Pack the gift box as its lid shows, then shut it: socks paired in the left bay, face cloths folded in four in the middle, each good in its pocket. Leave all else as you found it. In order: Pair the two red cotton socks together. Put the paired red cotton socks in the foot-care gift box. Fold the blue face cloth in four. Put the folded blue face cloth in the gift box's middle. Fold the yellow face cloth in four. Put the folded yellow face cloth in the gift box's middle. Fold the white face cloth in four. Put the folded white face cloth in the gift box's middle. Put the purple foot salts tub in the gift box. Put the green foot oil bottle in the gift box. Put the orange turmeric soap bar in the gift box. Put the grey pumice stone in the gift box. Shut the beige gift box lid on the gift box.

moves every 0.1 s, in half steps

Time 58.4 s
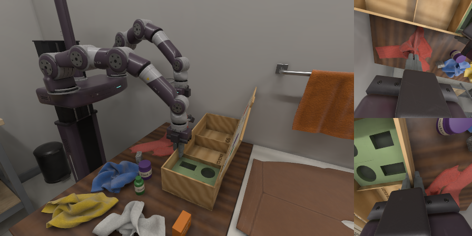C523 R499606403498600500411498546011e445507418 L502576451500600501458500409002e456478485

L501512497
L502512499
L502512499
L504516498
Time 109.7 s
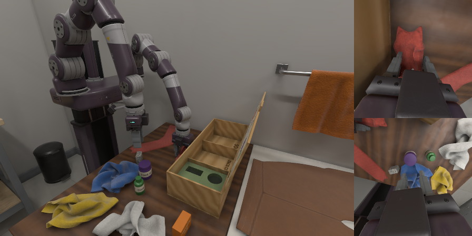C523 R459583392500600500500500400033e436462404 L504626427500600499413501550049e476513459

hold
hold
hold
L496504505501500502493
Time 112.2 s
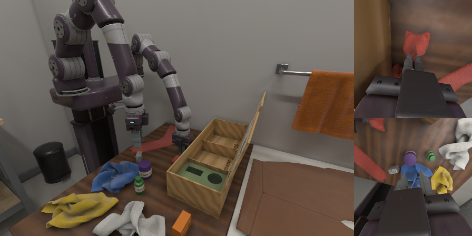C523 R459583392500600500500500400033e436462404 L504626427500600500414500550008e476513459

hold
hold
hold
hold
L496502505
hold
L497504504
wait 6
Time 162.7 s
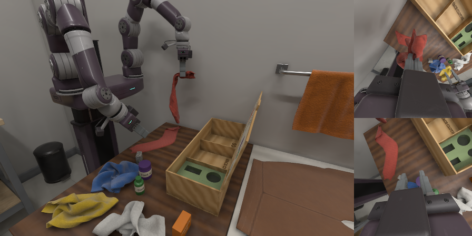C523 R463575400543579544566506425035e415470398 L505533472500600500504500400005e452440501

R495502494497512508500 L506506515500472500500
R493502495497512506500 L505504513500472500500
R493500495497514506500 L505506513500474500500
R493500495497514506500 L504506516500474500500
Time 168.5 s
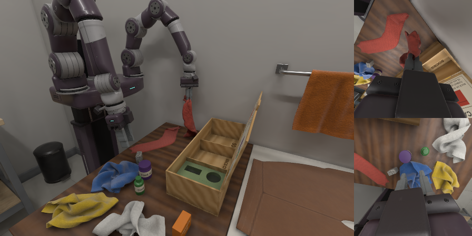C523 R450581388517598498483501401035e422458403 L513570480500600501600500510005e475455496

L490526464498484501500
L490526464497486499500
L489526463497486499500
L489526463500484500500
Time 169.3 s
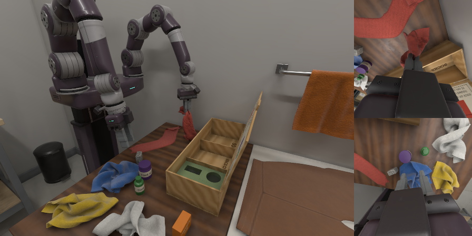C523 R450581388517598498483501401035e422458403 L510582464500600500595500532005e479464484

L490526464497484499500
L490526464500484500500
L489524463500484500500
L488524464500484500500
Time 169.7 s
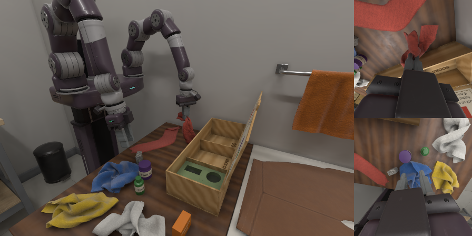C523 R450581388517598498483501401035e422458403 L509587458500600501591500541005e480469478

L487526466497484499500
L485526467497488499500
L481526467
L475526470500500500500
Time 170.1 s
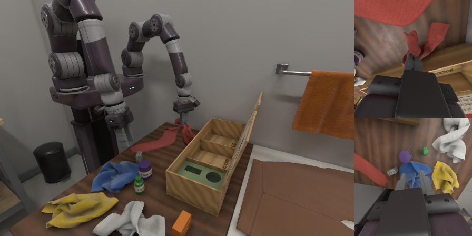C523 R450581388517598498483501401035e422458403 L505594449500600500587500549005e479474472

L473524471500504500500
L470524473498506501500
L468524474498508501500
L467524476500508500500
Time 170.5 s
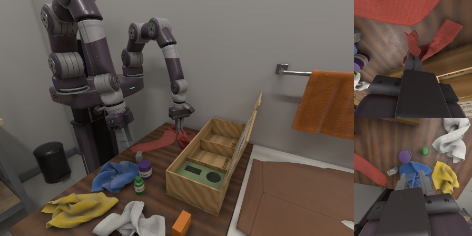C523 R450581388517598498483501401035e422458403 L499599443500600500590500544005e477479467

L470524477499506498500
L469524476497506499500
L468524474498508501500
L469524476500508500500
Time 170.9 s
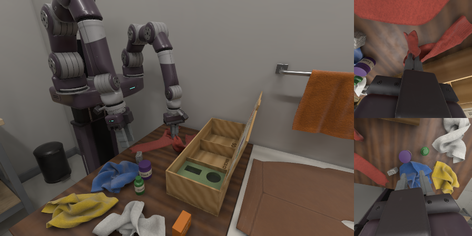C523 R450581388517598498483501401035e422458403 L493605438500600500592500540005e474483461

L469524476500508500500
L469524476498506501500
L469524476498506501500
L469524476498508501500
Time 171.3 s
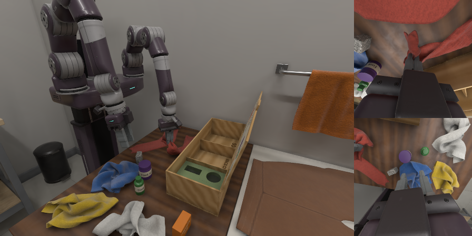C523 R450581388517598498483501401035e422458403 L487609433500600500593500536005e471488456

L469524476500508500500
L475518482
L483510489497502499500
L493504495497502499500
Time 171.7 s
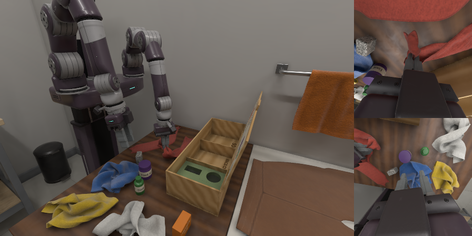C523 R450581388517598498483501401035e422458403 L482614429500600500595500532005e468492453

hold
L499498503
hold
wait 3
L496504500500502500500
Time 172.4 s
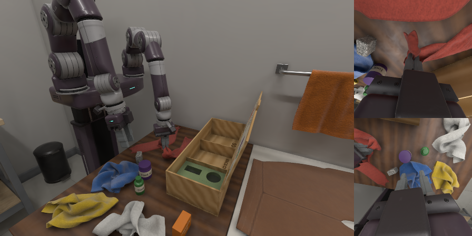C523 R450581388517598498483501401035e422458403 L482614429500600500595500531005e467492453

L489510497500504500510
L485516492501506502503
L484518490501506502529
L487512493500506500500
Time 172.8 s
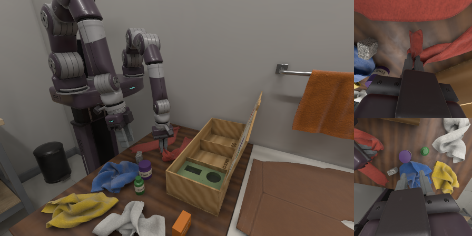C523 R450581388517598498483501401035e422458403 L480617427499600501596500528024e466495451

L492506497499506498536
L496502500
L496500500500504500500
hold
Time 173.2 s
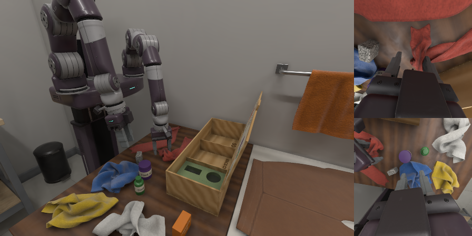C523 R450581388517598498483501401035e422458403 L479618426500600501597500525060e465496450

hold
hold
L500482504498508501500
L500464509498516501494
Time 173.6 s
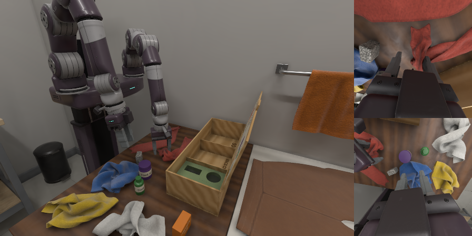C523 R450581388517598498484501401035e422458403 L478617426500600500598500522060e465495450

L501448511499526498500
L501440515499532498492
L504438520500534500500
L506444524500534500500
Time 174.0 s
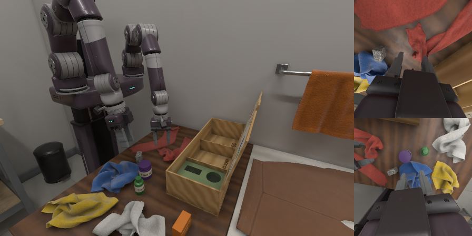C523 R450581388517598498484501401035e422458403 L479605429500600499600500501050e464484454

L507458526500534500500
L504472525502536499496
L504482525502536499500
L505486527502534499500
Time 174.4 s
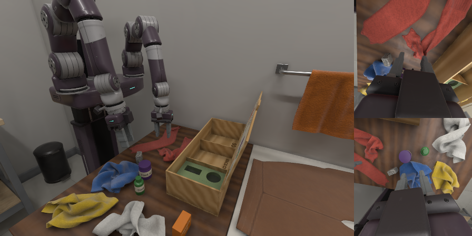C523 R450581388517598498484501401035e422458403 L480599434500600499597500475046e465477459

L506488529500534500500
L506490533500534500497
L507490535500534500500
L506490533502536499500
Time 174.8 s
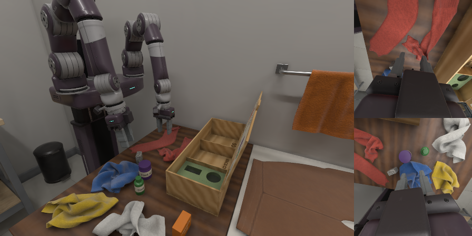C523 R450581388517598498484501401035e422458403 L482597440500600499588499452043e466474462

L506490533502536499500
L507492530502534499496
L507492530500534500500
L506490533500534500500
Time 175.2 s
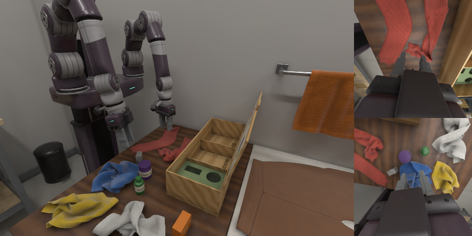C523 R450581388517598498484501401035e422458403 L483595446500600499572499431039e468472466

L506490533500534500500
L506490533502536499497
L506490533502536499500
L506490533502534499500
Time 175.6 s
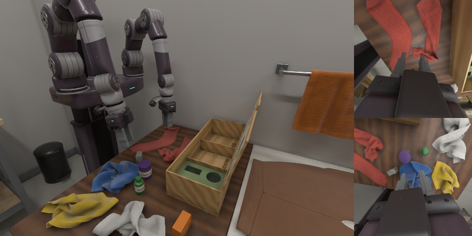C523 R450581388517598498484501401035e422458403 L485593453500600499552500415036e469469470

L506492533500534500500
L506492533500534500496
L506492533502536499500
L508490532502536499500
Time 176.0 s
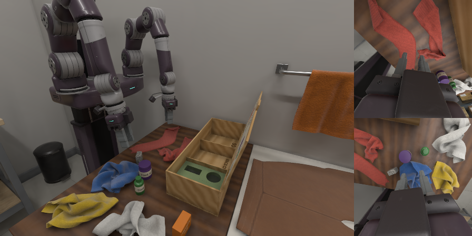C523 R450581388517598498484501401035e422458403 L486592458500600499532499405032e471467474

L506490533500534500500
L505490531500534500497
L506492529502532499500
L506492529502532499500
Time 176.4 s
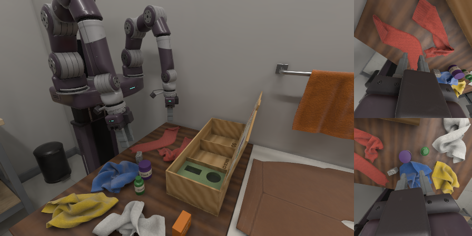C523 R450581388517598498484501401035e422458403 L488590465500600500504500400029e472465479

L506490529500532500500
L506490533500534500496
L504492534502534499500
L505492531502534499500
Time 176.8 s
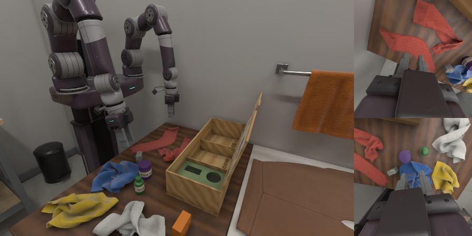C523 R450581388517598498484501401035e422458403 L489588472500600500480499402025e473463483

L504492525500526500500
L502494517500518500500
L500496509
hold
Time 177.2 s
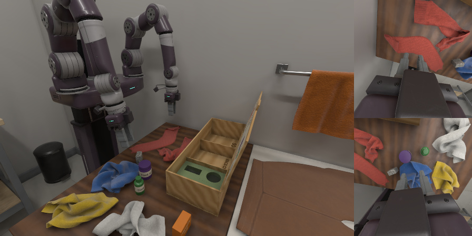C523 R450581388517598498484501401035e422458403 L490587475500600499466499406025e473462486

hold
hold
L501512506500494500497
L501526511500486500492
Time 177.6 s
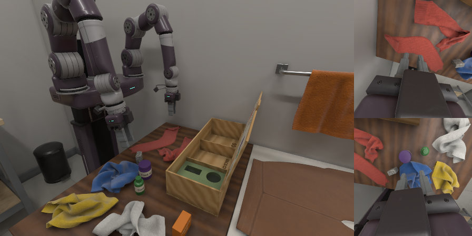C523 R450581388517598498484501401035e422458403 L490588476499600500468500405022e474463486

L502538517499476498500
L502548521499468498495
L502552521500466500500
L502552521500468500496
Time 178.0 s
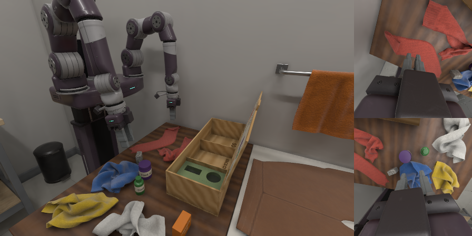C523 R450581388517598498483501401035e422458403 L490598479500600500488500401012e480471485

L504550520499468498500
L502550521499468498500
L502550521499468498500
L502552521500468500493
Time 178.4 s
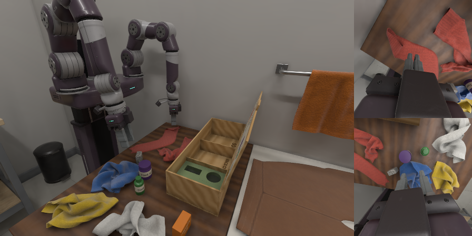C523 R450581388517598498483501401035e422458403 L491609483500600500511500401007e483482487

L500556518500472500500
L500558513500478500500
L499548507499486498500
L499536503499492498500
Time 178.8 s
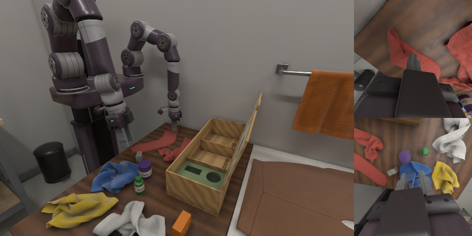C523 R450581388517598498484501401035e422458403 L492621486500600500528500404000e484494489

L498518501
hold
hold
hold
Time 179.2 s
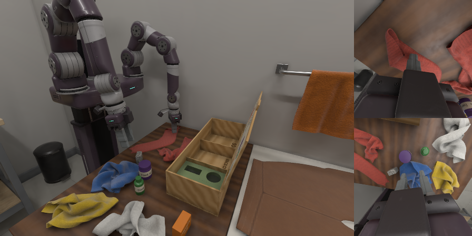C523 R450581388517598498483501401035e422458403 L492623486500600500529500404000e483496490

L498502501
L498506501
L498508501
L500506500
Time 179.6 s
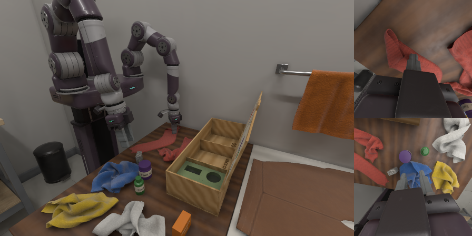C523 R450581388517598498483501401035e422458403 L492625486500600500529500404000e484498490

L500506500
L500506500
L498506501
L498498501
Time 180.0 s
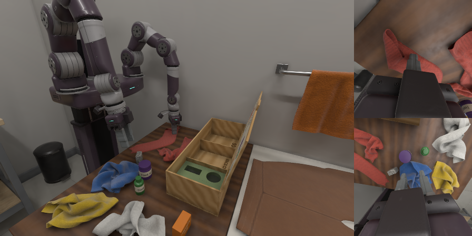C523 R450581388517598498484501401035e422458403 L492626486500600500529500404000e484499489

hold
hold
hold
hold
hold
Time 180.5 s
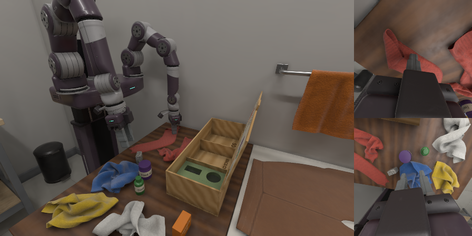C523 R450581388517598498483501401035e422458403 L492625486500600500529500404000e483499490

L498496505
L497494511
L496496518
L492498524
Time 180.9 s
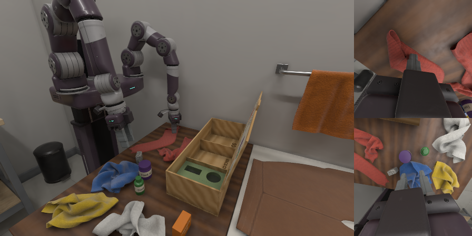C523 R450581388517598498484501401035e422458403 L491625489500600500529500404000e483498491

L492498527
L492498527
L493498529
L492500527
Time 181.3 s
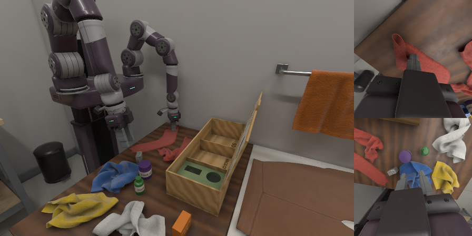C523 R450581388517598498484501401035e422458403 L490625494500600500529500404000e481498496

L492500527
L492498527
L490496528
L492496527
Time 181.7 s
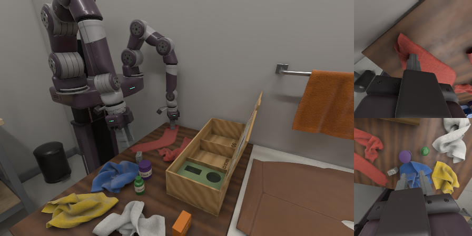C523 R450581388517598498484501401035e422458403 L488624500500600500529500404000e481497501

L491496525
L491496525e507496517
L492494524e509494518
L492490524500500500510e509492518
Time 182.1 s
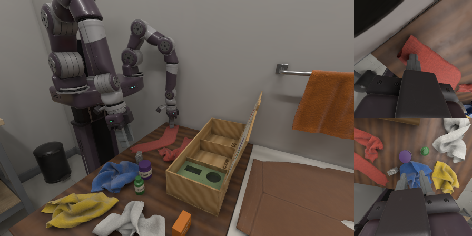C523 R450581389517598498483501401035e422458403 L487624505500600500529500404000e483497505

L496484514502502499507e505484509
L497478504502504499500
L499474498500506500500
L500472496500506500507
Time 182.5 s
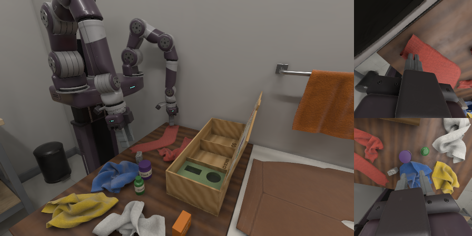C523 R450581388517598498484501401035e423458403 L487620506501600500526500403004e483492506

L500472496500506500500
L500474496500506500504
L500474496500506500500
L500474496501506502503
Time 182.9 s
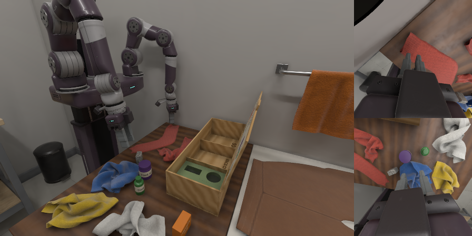C523 R450581388517598498483501401035e423458403 L487614505501600500521500402018e481487505

L500472496
L498474496500504500500
L498480496500504500500
L499484498500504500500
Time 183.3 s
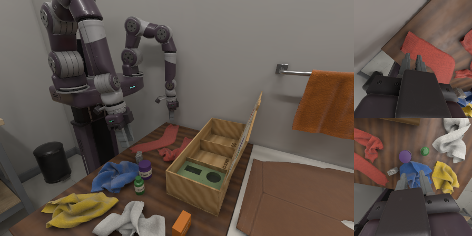C523 R450581388517598498484501401035e423458403 L487609504500600500519500402018e479482505

hold
L500496500500502500503
hold
hold
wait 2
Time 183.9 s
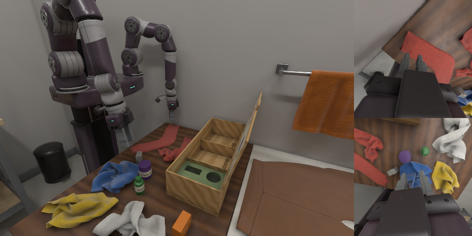C523 R450581388517598498484501401035e423458403 L488608504500600500517500402021e479481505

R507504517499494503500 L506498486500504500500e483502493
R519510535500486504500 L516496469500508500503e476504483
R530518552499478507500 L524492456500512500500e483502475
R536522560499474507500 L531490448500516500504
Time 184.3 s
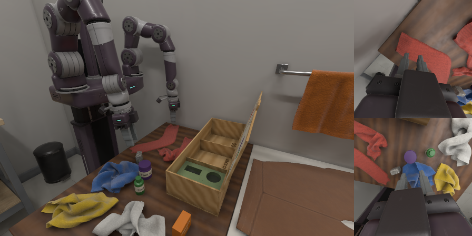C523 R454583395514599499492500400035e429459405 L491608498500600500512500401024e476482502

R541522565498472510500 L535492441500518500500
R540522567500470509500 L535492441500516500500
R532518553499476507500 L527492452497514499500
R523512540500484504500 L518494466497510499500
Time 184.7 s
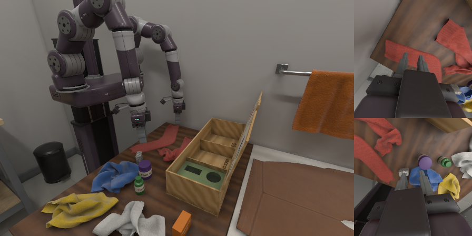C523 R462588407507600500512499401035e443463412 L498606487500600501501501400028e477483495

R518508534501486502500 L513494473499508498500
R516508530501486502500 L511494474500508500505
R520514539501482506500 L517496464500510500500
R531522551500478509500e529528543 L527498452498514501503e508512476
